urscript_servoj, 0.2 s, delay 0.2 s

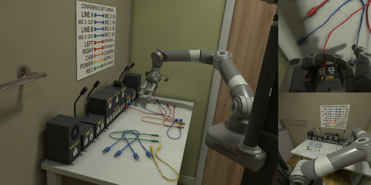R joints 39 62 76 79 -87 92 -106, 721 33 74, 9 7 -99, -41 91 3, 0, tips 0 -12 159, 30 94 177, 0 8 161, -30 94 176. Torso joints 563. Camera -430 1059 574, 74 -60 -30, -61 -79 7
servoj([0.6725, 1.0816, 1.3345, 1.3736, -1.5113, 1.6036, -1.8569])
rq_move(255)
set_thumb([0.000, -0.012, 0.159])
set_index([0.030, 0.094, 0.177])
set_middle([0.000, 0.008, 0.161])
set_ring([-0.030, 0.094, 0.176])
set_torso([0.563])

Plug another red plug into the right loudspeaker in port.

servoj([0.5880, 1.1570, 1.2395, 1.0883, -1.5266, 1.6501, -2.1961])
set_thumb([0.000, 0.006, 0.146])
set_middle([0.000, -0.022, 0.139])
set_ring([-0.030, 0.095, 0.177])
